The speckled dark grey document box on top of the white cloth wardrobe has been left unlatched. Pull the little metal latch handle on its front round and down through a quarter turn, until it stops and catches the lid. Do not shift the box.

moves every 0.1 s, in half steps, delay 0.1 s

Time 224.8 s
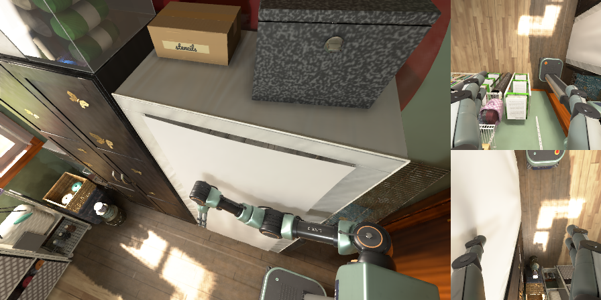C556 R465743324500600500468500405126t500425646i512574647m488574647e536711300 L484649123500600500532500595126t500575645i512426647m488426647e556621106

R504498500 L504498502
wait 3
R494482500502504504500t500508500i500492500m500492500
R486462497505510510500t500512500i500488500m500488500
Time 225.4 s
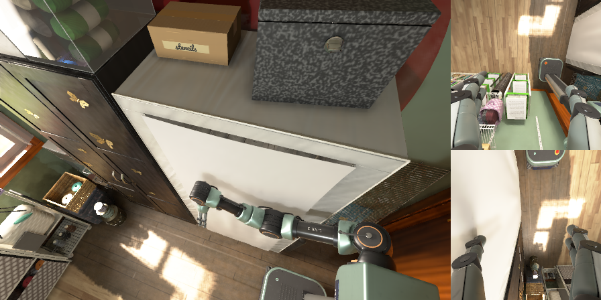C556 R465743324500600500468500405126t500425646i512574647m488574647e536711300 L484649123500600500532500595126t500575645i512426647m488426647e556621106

R478440495509516514500t500511500i500489500m500489500
R474426491511522519500t500508499i500490499m500490499
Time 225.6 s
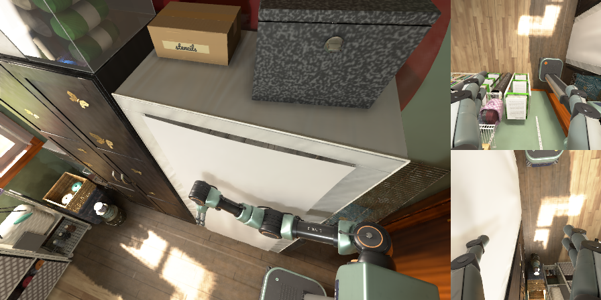C556 R463739324497600502465501406116t500432646i512566647m488566647e535710299 L484649123500600500532500595126t500575645i512426647m488426647e556621106

R473412489513526521500t500507500i500489500m500489500
R477410489513526523500t500506500i500489500m500489500
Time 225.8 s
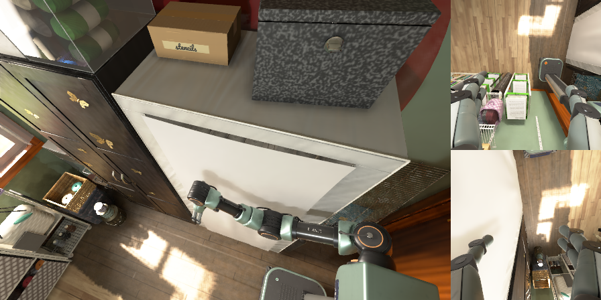C556 R459731323491599507457502410104t500438646i512560647m488560647e534708298 L484649123500600500532500595126t500575645i512426647m488426647e556621106

R480404491511526525500t500506500i500488500m500488500
R484406491511526525500t500507500i500489500m500489500
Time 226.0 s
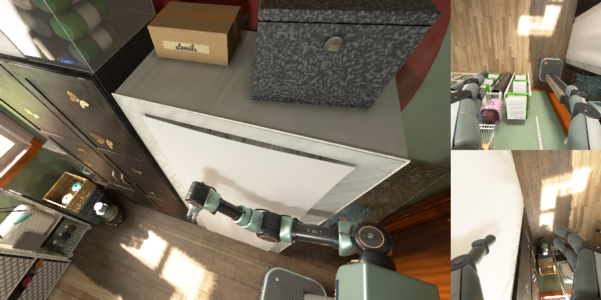C556 R456722322483598513448502415093t500442646i512553647m488553647e532706295 L484649123500600500532500595126t500575645i512426647m488426647e556621106

R488402493511528525500t500508500i500489500m500489500
R492402494511528525500t500508500i500488500m500488500
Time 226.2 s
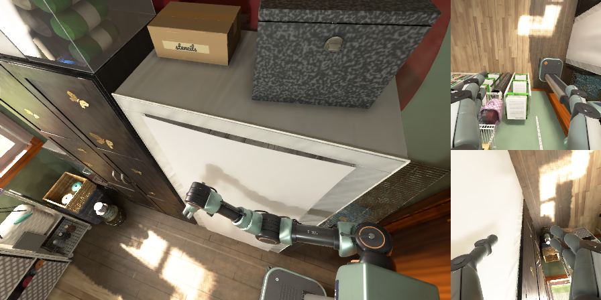C556 R454712321476595519440501420082t500446646i512546647m488546647e530703293 L484649123500600500532500595126t500575645i512426647m488426647e556621106

R498402496509526524500t500509500i500488500m500488500
R502400496509526524500t500509500i500488500m500488500
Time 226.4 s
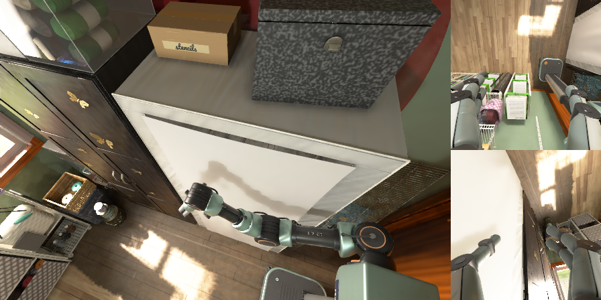C556 R452699320468591527430497429068t500452646i512537647m488537647e528698290 L484649123500600500532500595126t500575645i512426647m488426647e556620106

R506402498509526524500t500509500i500488500m500488500
R510400500509528524500t500511500i500488500m500488500
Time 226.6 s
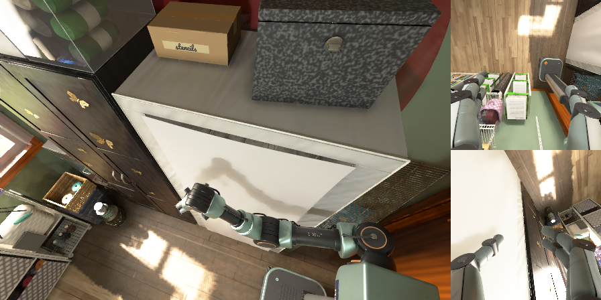C556 R452691320465588531426494434058t500457646i512532647m488532647e527696289 L484649123500600500532500595126t500575645i512426647m488426647e556620106

R516400501509528524500t500512500i500494500m500494500
R520398501509528526500t500512500i500495500m500495500
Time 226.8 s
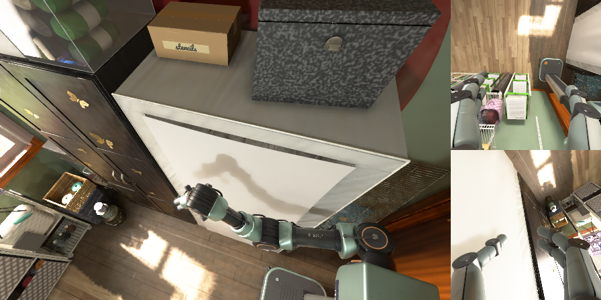C556 R453680320460584538420489441045t500462646i512525647m488525647e526692287 L484649123500600500532500595126t500575645i512426647m488426647e556620106

R526402501507526526500t500513500
R530402501507526526500t500507498i500493498m500493498
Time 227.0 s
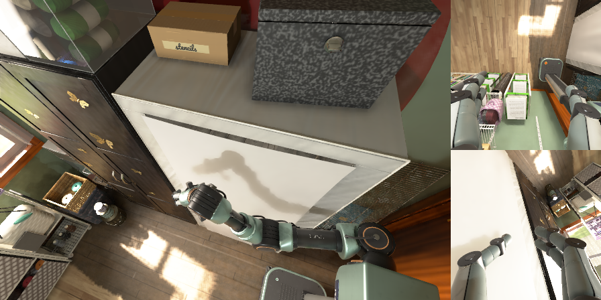C556 R454669320457578545416482449035t500470646i512522647m488522647e525688285 L484649123500600500532500595126t500575645i512426647m488426647e556620106

R534402502507528526500t500503500i500499500m500499500
R536402502505528526500t500502500
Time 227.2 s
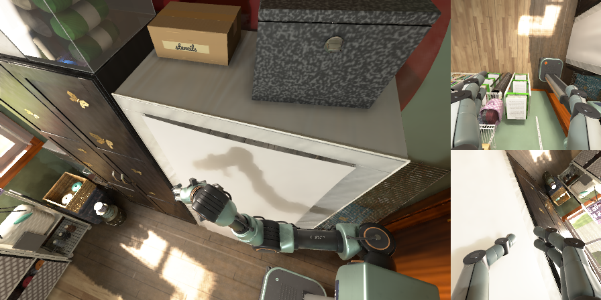C556 R457659320454573551413475457025t500477646i512519647m488519647e524684283 L484649123500600500532500595126t500575645i512426647m488426647e556620106

R540402502505526526500
R546402502505526526500
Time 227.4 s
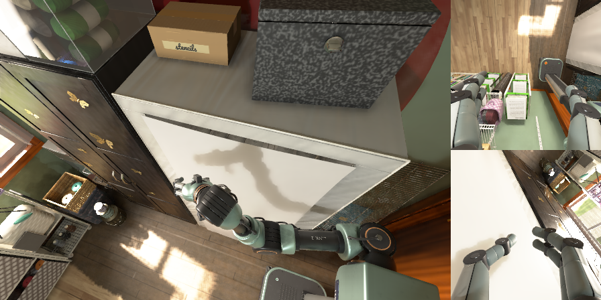C556 R460648320453567557412467466024t500477646i512519647m488519647e524680282 L484649123500600500532500595126t500575645i512426647m488426647e556620106

R550406500505526526500
R552404499505526526500
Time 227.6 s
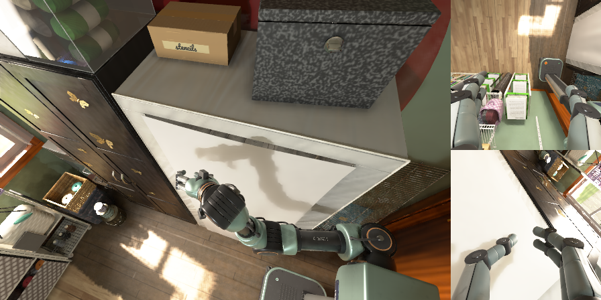C556 R465638320452562562413459473023t500479646i512519647m488519647e523675280 L484649123500600500532500595126t500575645i512426647m488426647e556620106

R554406499505526526500
R556408499505526526500
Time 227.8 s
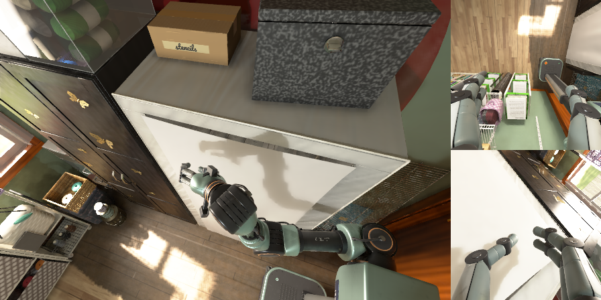C556 R470627320453556568415451481023t500479646i512519647m488519647e523670279 L484649123500600500532500595126t500575645i512426647m488426647e556620106

R560410499505526528500
R560414501505526528500
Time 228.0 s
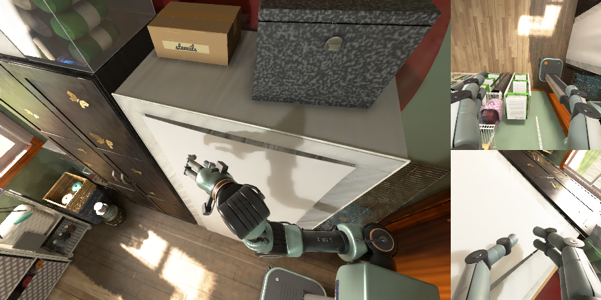C556 R476617320454550573419443488023t500479646i512519647m488519647e524664278 L484649123500600500532500595126t500575645i512426647m488426647e556620106

R564414503505526528500
R564416503505526528500
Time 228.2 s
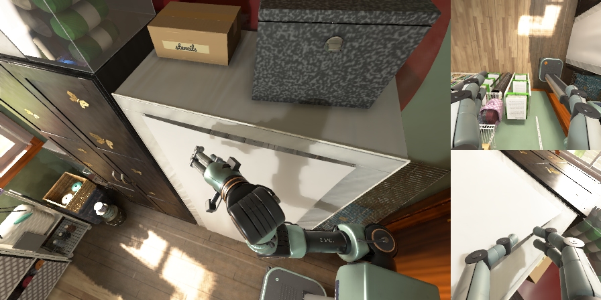C556 R483606319457543580426433496023t500479646i512519647m488519647e525657276 L484649123500600500532500595126t500575645i512426647m488426647e556620106

R566422503507526528500
R566428505509526526500
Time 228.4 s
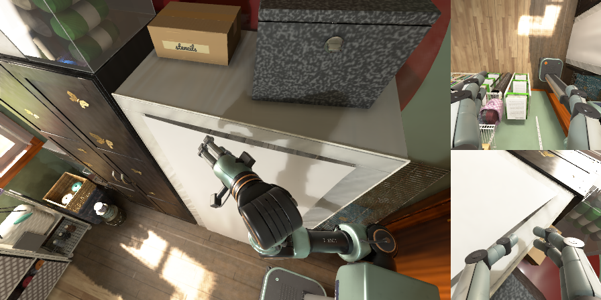C556 R488599320460539583431427501023t500479646i512519647m488519647e526654276 L484649123500600500532500595126t500575645i512426647m488426647e556620106

R570432507509526526500
R570436507509526526500
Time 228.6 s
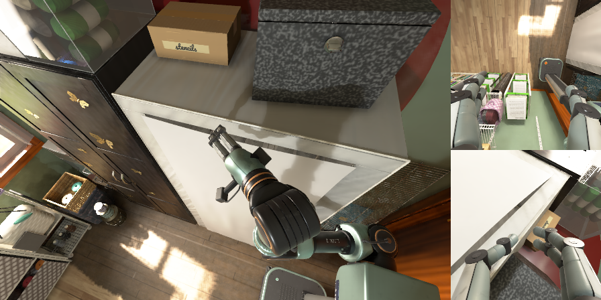C556 R495591320465532588439421505023t500479646i512519647m488519647e527650275 L484649123500600500532500595126t500575645i512426647m488426647e556620106

R572442510509526526500
R572446510509526526500
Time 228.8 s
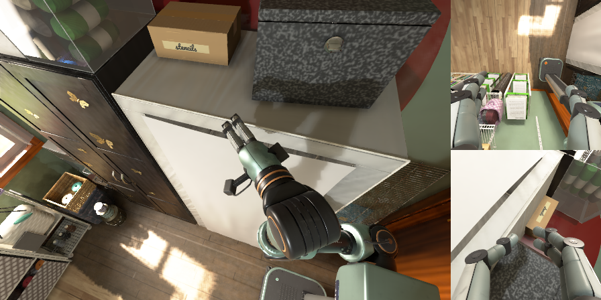C556 R504582321472525593450414508023t500479646i512519647m488519647e529645274 L484649123500600500532500595126t500575645i512426647m488426647e556620106

R574450512509526526500
R574454512511526525500
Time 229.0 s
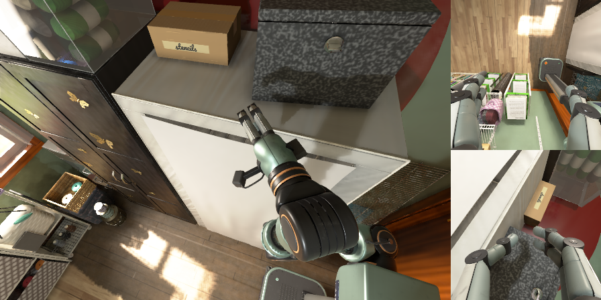C556 R512576322479519596460409510023t500479646i512519647m488519647e530643274 L484649123500600500532500595126t500575645i512426647m488426647e556620106

R575456514511526525500
R575458514511526525500
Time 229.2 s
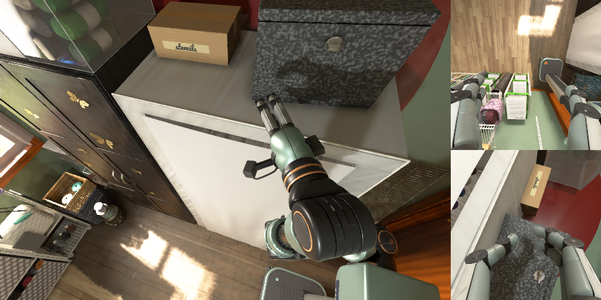C556 R518573323484515598467406510023t500479646i512519647m488519647e530642274 L484649123500600500532500595126t500575645i512426647m488426647e556620106

R577460514511528525500
R578462512513528525500
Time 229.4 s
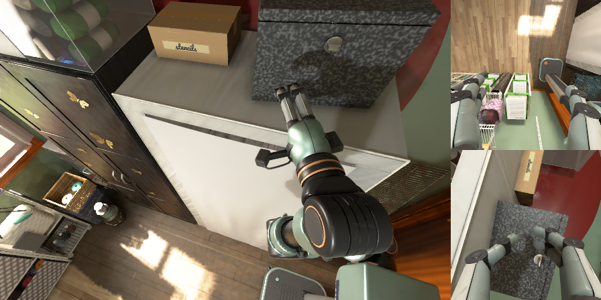C556 R526568324493511599477403509023t500479646i512519647m488519647e531641275 L484649123500600500532500595126t500575645i512426647m488426647e556620106

R572466512511524523500
R566470511511522521500
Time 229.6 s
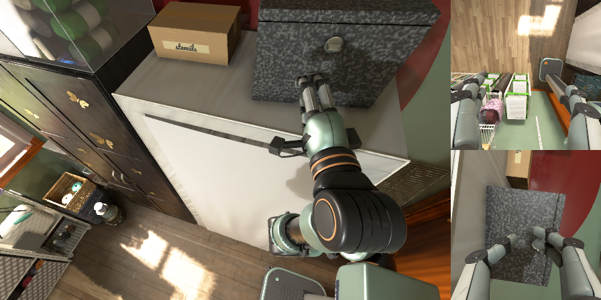C556 R534564325502506600486401506023t500479646i512519647m488519647e532639276 L484649123500600500532500595126t500575645i512426647m488426647e556620106

R552476509509518516500
R542482506507514512500
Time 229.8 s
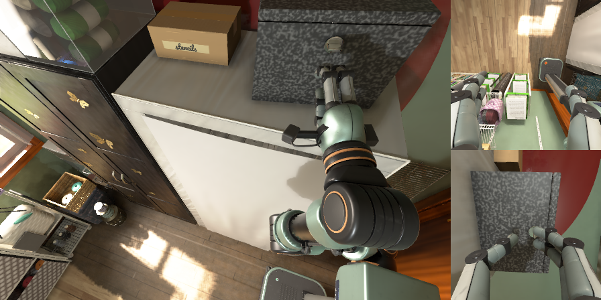C556 R542560326512502599496400502023t500479646i512519647m488519647e533637278 L484649123500600500532500595126t500575645i512426647m488426647e556620106

R524490503
hold
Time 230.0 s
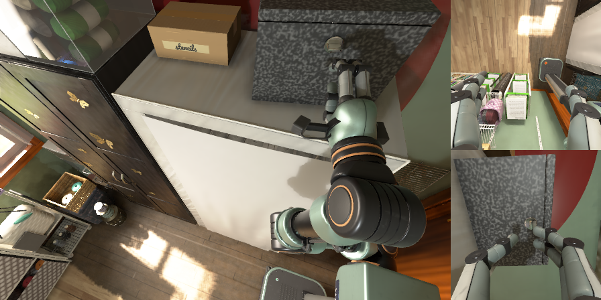C556 R545559326515500599499400501023t500479646i512519647m488519647e533637278 L484649123500600500532500595126t500575645i512426647m488426647e556620106

hold
hold
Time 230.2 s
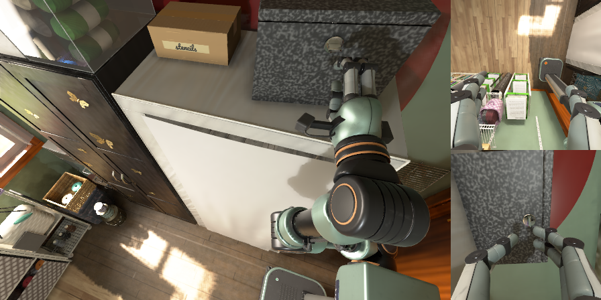C556 R546558326516500599500400500023t500479646i512519647m488519647e533637278 L484649123500600500532500595126t500575645i512426647m488426647e556620106

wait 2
R508498504
R510498506
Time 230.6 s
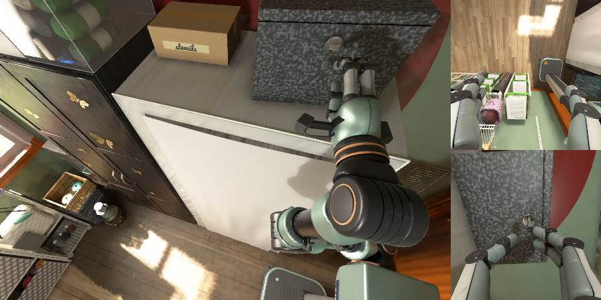C556 R546558326516500599500400500023t500479646i512519647m488519647e533637278 L484649123500600500532500595126t500575645i512426647m488426647e556620106

hold
R506500502
